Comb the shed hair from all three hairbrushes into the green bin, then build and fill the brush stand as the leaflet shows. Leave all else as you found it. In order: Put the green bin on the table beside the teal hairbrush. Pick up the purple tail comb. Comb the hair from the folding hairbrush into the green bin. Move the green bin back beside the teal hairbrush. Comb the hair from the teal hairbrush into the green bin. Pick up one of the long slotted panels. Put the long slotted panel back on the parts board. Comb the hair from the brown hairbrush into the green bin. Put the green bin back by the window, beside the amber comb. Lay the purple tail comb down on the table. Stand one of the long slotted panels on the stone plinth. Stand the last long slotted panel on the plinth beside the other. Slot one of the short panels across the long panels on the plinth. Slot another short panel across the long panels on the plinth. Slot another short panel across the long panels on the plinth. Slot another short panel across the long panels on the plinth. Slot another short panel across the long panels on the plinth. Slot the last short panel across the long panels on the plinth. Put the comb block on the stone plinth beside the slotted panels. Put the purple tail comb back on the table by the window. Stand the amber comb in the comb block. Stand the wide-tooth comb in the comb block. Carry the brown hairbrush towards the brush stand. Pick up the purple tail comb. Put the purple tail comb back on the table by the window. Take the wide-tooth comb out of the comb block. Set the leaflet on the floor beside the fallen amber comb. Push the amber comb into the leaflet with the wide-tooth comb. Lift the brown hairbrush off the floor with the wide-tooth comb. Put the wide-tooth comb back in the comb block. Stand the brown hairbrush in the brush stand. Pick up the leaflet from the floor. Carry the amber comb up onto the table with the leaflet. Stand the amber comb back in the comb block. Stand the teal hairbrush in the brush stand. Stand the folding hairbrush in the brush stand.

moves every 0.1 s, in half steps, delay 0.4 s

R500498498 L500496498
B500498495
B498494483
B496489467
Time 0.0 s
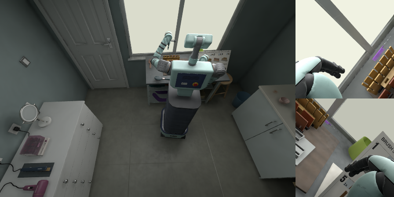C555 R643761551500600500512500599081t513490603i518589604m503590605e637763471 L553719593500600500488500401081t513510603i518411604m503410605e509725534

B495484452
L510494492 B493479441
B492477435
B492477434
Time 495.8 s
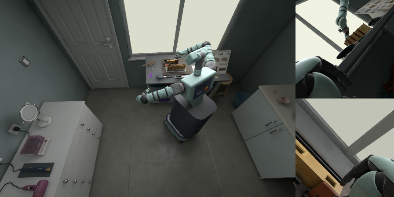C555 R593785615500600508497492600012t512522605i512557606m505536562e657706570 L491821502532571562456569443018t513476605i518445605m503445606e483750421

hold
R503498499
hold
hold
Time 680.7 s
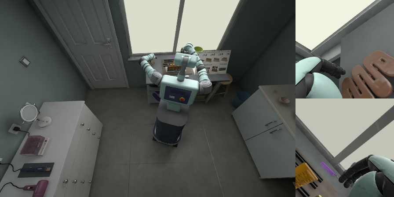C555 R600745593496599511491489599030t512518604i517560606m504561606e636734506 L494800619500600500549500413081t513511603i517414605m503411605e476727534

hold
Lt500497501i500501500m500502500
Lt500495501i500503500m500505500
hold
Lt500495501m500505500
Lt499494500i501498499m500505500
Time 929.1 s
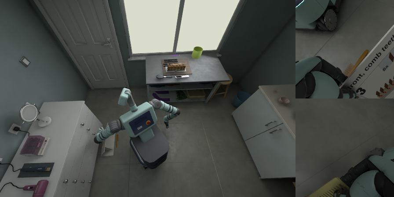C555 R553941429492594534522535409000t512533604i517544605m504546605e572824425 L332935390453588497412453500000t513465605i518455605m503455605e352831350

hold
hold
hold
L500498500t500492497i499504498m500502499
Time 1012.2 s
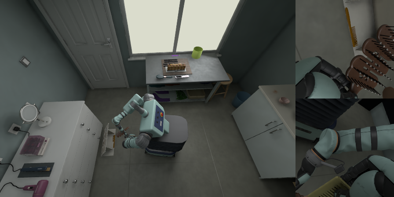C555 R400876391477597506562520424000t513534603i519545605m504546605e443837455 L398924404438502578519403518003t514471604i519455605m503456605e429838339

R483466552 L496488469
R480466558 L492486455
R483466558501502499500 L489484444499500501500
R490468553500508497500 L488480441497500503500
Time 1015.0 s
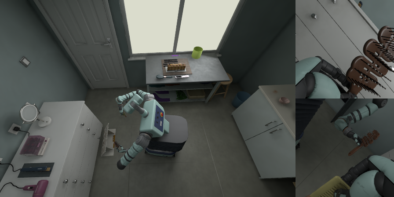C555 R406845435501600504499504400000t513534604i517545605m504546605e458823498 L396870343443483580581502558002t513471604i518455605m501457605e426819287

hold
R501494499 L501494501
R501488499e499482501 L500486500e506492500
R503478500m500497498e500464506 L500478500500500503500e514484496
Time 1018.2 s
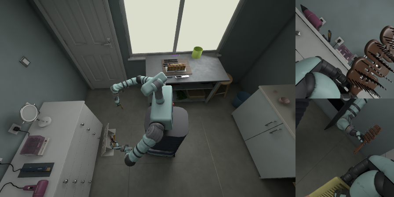C555 R406790436499600505500505400000t512534604i518545605m503546605e469749489 L396812340444481581580512558003t512472605i518456605m502457605e455762289

R502458501e501454486 L502458501e514464508
R502458501500500500500e501454486 L503458500e514464508
R503458500e501454486 L503456500e512462507
R503458500e501456486 L503458500e512462507
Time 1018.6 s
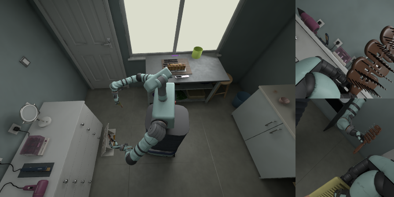C555 R406781435499600505500505400000t512534604i518545605m503546605e470738486 L396803340444481581580512559003t512472605i518456605m502457605e459754291

R503458500e501456486 L503460500e512464507
R503458500e500456487 L502458501e512464507
R503458500e500456487 L502456501e512464504
R503458500500500500500e500458487 L503458500500500497500e512464504
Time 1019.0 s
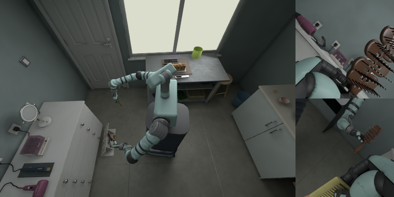C555 R406773435499600505500505400000t512534604i518545605m503546605e471728484 L396794340444481581580512559003t512472605i518456605m502457605e462745292

R502462501e499458484 L503462500e514466508
R503466500e501460483 L503466500e515472517
R503472500e501468486 L503474500t499481493i498510496m502509495e513478515
R502478501500500500500e497478490 L502480501e508486509
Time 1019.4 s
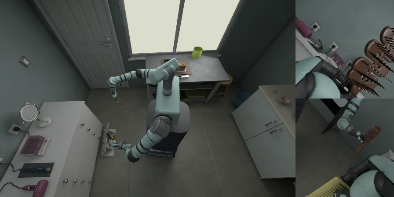C555 R406764435499600505500505400000t512534604i518545605m503546605e471719482 L396786340444481581580512559003t512472605i518456605m502457605e465737293

R503488500e498490493 L502488501e506496502
Li500509496m500508496e504500498
hold
hold
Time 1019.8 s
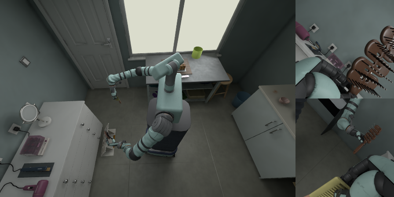C555 R406757435500600505500505400000t512534604i518545605m503546605e472710479 L396779340444482581580511559003t512472605i518456605m503457605e468731295

hold
hold
R508492503500506500500 L506488492500498500500
R514490505498512499500 L513478483498494499500
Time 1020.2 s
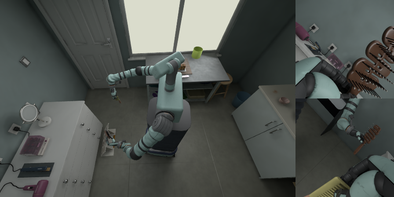C555 R406757435500600505500505400000t512534604i518545605m503546605e472709479 L396778340444482581580511559003t512472605i517456605m505456605e469730295

R524486508497520500500 L524466473497490498500
R533482513499528502500 L531454460495486496500
R543480516499534502500 L537444452494482495500
R547478518497538500500 L540438448495480494500
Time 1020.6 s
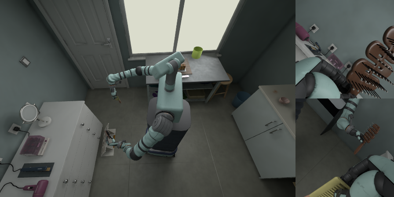C555 R407756436500600505498505400000t512534604i518545605m503546605e473709480 L397778339443482580580511559003t512472604i517456605m505456605e469730294

R548478519496540499500 L543438445495480494500t501481493i499508496
R547478518494542501500 L541436443494480495500
R547478518496542502500 L541436443492480494500
R545478520497540500500 L540438445494480495500
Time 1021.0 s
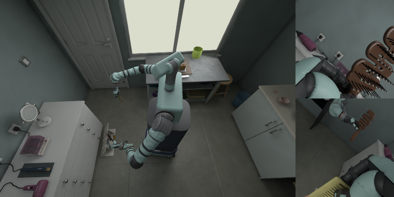C555 R412754438500600504482504402000t512534604i518545605m503546605e482710489 L401771332435487575575510566003t511472604i517456605m505456605e473722279

R540472521497540500500 L538442448495480496500
R532462524497540500500 L534446453495482496500e523452467
R521450529498540499500 L525458464495486496500t502481493i501507497m499509495e516460477
R511442531500540497500 L517470475497490498500
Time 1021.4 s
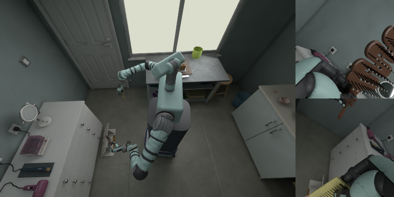C555 R423749442500600501448501414000t512534604i518545605m503546605e495709500 L411756318423496563563510577003t512471604i516456604m505456605e480710265

R504440531501538498500 L511484486
R500442530501532498500 L505492494499498502500i499509496m502510494
R500456523500522500500 L501496498500498503500
R500470513500514500500
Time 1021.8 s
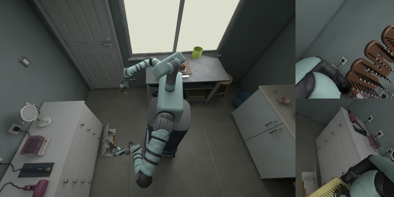C555 R430741448500600500425500434000t512534604i518545605m503546605e505703508 L418746308415502552552511584003t512471604i517456605m504456605e486700257

R501484506500508500500 Lt500481493m498509496
hold
R502496501
hold
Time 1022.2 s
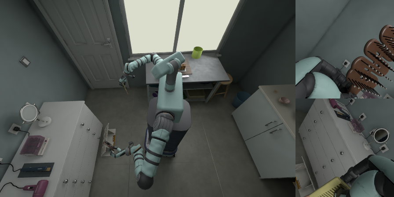C555 R430730454500600500411500454000t512534604i518545605m503546605e507694511 L419744306413503550550512586003t513471605i517455605m506456605e487699256

hold
Li500508497m500509494 B500498496
B501495490
R503498502 B501491483
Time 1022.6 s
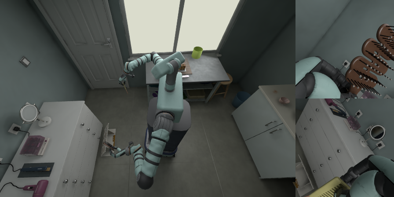C555 R430729454501600500410500457000t512534604i518545605m503546605e507693512 L419744306413502550550511586003t513471605i517455605m504457605e487699256

B501488475
B502484468
L504494505 B503481462
B503478455
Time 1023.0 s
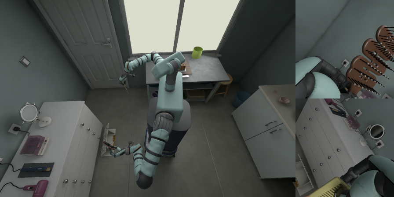C555 R431728456501600500409501458000t512534604i518545605m503546605e508693513 L418744308414502551551511585003t513471605i518455605m502457604e485699257

B503475449
B503472444
B503469438
B503466433
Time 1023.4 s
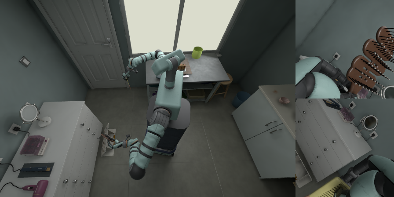C555 R438729472501600500406500467000t512534604i518545605m503546605e521693521 L412744326419502559559511580003t513471605i518455605m502457604e474699269

B503465430
B503463426
B504461423
Lt499481492i499509496m502509495 B504460421
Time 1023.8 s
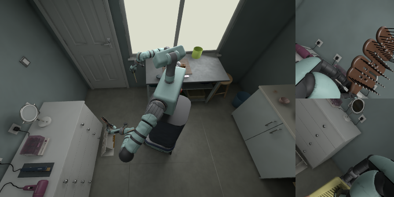C555 R456729499501600500401501484000t512534604i518545605m503546605e546693533 L404744359430502572572511569003t513471605i518455605m502457604e457699292

B503460419
B503459417
B503459417
B503459418
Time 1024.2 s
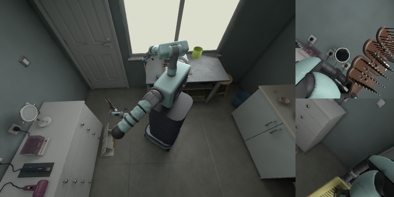C555 R485729529500600500400500506000t512534604i518545605m503546605e581693541 L404744404448502586585511551003t513471605i518455605m502457604e440699327

B504459419
B504460420
B503461422
B503462424
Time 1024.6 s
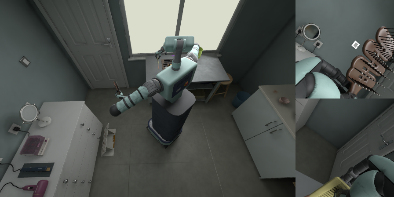C555 R526729553500600499405500531000t512534604i518545605m503546605e621693541 L415744453471502596595511528002t513471604i517455605m501457604e431699369

Lt498481493 B503464428
B503466432
B503468437
B503471442
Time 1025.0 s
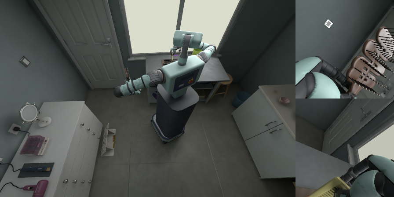C555 R569729567500600499415500553000t512534604i518545605m503546605e659693532 L438744496496502600599511504002t513471604i517455605m501457604e433699411

B503474447
B503477453
B502480459
B502483466
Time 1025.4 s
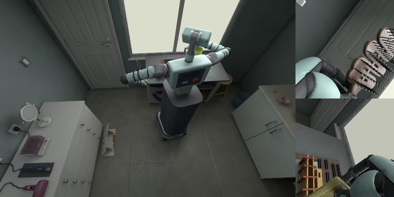C555 R609729569500600499428500570000t512534604i518545605m503546605e689693516 L466744528517502599598512483003t512471604i517455605m501457604e442699446

B502486472
B501490479
B501493487
B501497494
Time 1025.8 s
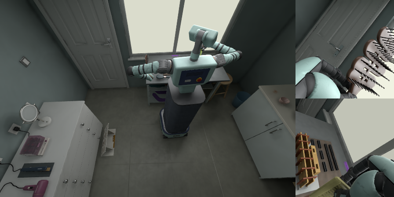C555 R636729566500600499440500580000t512534604i518545605m503546605e708693502 L488744546531502595594512469003t512471604i517455605m501457604e453699469

hold
hold
hold
hold
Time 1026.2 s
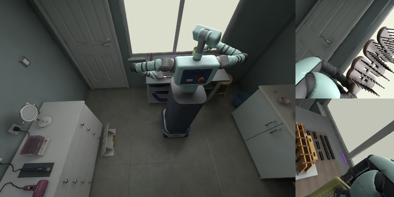C555 R649729563500600499445500584000t512534604i518545605m503546605e715693494 L500744553537502593592512463003t512471604i517455605m501457604e459699478

hold
hold
E514500
E541500
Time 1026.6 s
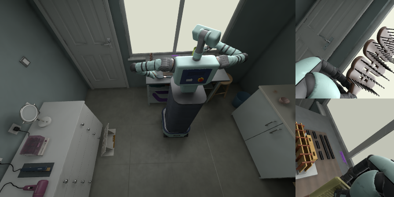C555 R648729563500600499445500584000t512534604i518545605m503546605e715693494 L499744553538502593592511462003t512471604i517455605m501457604e459699479

E575500
E605500
E621500
E621500
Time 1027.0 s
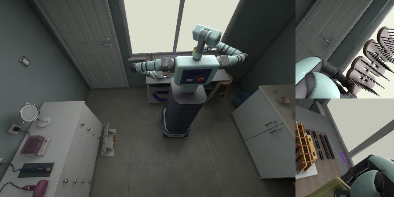C555 R649729563500600499445500584000t512534604i518545605m503546605e715693494 L500744553538502593592511462003t512471604i517455605m501457604e459699479

Rt503509497i499492497m500496499 E603500
E571500
Lm503510495
hold
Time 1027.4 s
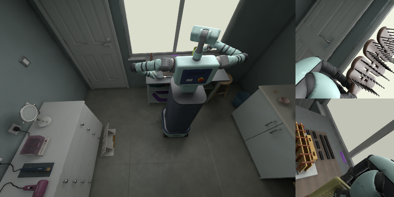C555 R648729563500600499445500584000t512534604i518545605m503546605e715693494 L500744553538502593592511462003t512471604i517455605m501457604e459699479

hold
hold
hold
hold
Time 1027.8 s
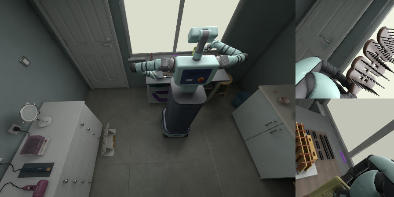C555 R648729563500600499445500584000t513534604i518545605m503545605e715693494 L500744553538502593592511462003t512471604i517455605m501457604e459699479

R498498498
R490498504500504500500
R480500512502508500500
R464502524502512502500
R448506532502518502500t501509497
R436508539504524502500
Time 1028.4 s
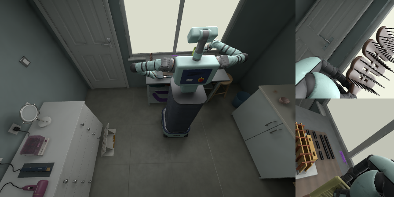C555 R648729563500600499445500584000t513534604i518545605m503545605e715693494 L500744553538502593592511462003t512472605i517455605m501457605e459699479

R428508545504526502500 Lt498481492m503510494
R426508547504526502500
R424508547506526502500
R424510547506528502500
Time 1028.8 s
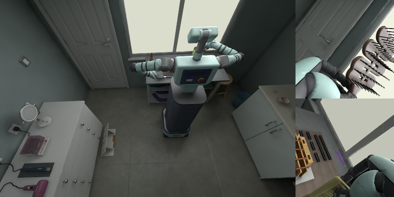C555 R641730568499600500453500588000t513533604i518545605m503545605e710697502 L500744553538502593592511462003t512472605i517455605m501457605e459699479

R426510547506528502500
R428510545506526502500
R432510543506524502500
R444516535504520502500
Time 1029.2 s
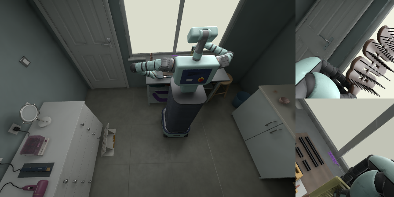C555 R624732579498600503472497596000t513533604i518544605m503545605e694703517 L500744554538502593592511462003t512471604i517455605m503457605e459699479

R458522526504516500500
R476528514504510500500
R490534504502504502500
R500534500
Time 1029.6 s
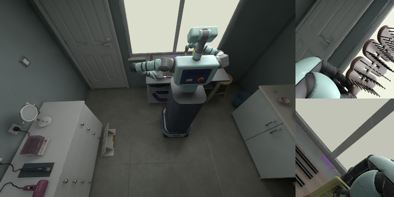C555 R608735590498600506491494599000t513533604i518544605m503545605e675706527 L499744553538502593592511462003t511471604i517455605m503457605e459699479

R504528498
R502520498
R500512498
Li500507497m502510494
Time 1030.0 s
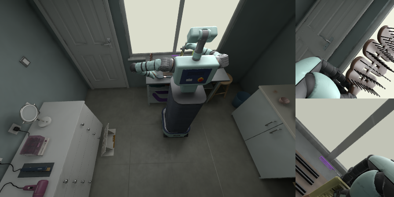C555 R601742594498600507499493600000t513533604i518544605m503545605e667709528 L499744553538502593592511462003t511471604i517455605m503457605e459699479

R502500496
hold
hold
R502496498
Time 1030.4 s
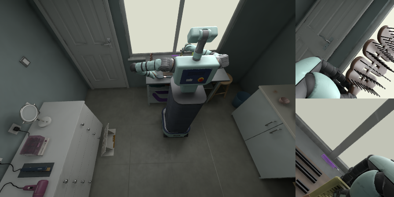C555 R601747594498600507499493600000t513533604i518544605m503545605e666711527 L499744553538502593592511462003t511471604i517455605m503457605e459699479

hold
R502496498500502500500
hold
R502498498502504500500
R502500496502506500500
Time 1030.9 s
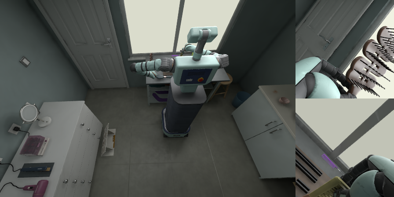C555 R602748594497600507499493600000t513533604i518544605m503545605e666712527 L499744553538502593592511462003t511472604i518455605m501457605e459699479

R502502496500508498500
R502500496500508498500
R502500496502508500500
R502500496502508500500t500509497m501497498
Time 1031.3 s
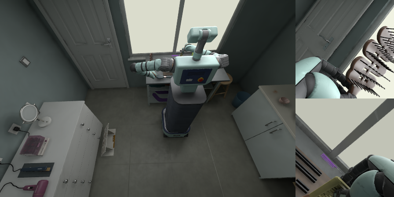C555 R601748594498600508501492600000t513533604i518544605m503545605e666712527 L499744553538502593592511462003t511472604i518455605m501457605e459699479

R502500496502506498500
R502500498500504498500
hold
hold
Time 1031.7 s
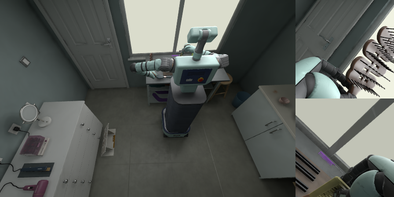C555 R602749594499600508507492599000t513533604i518544605m503545605e664713527 L499744553538502593592511462003t511472604i518455605m501457605e459699479

Lt499481493i499508497
hold
hold
hold
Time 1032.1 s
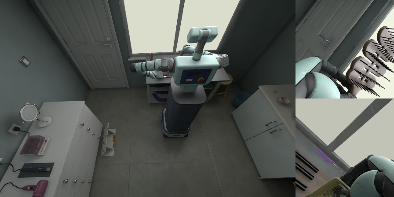C555 R602749594500600508510492599000t512533604i518544605m504545605e663713527 L499744553538502593592511462003t511472604i518455605m501457605e459699479

hold
R504496496
hold
hold
hold
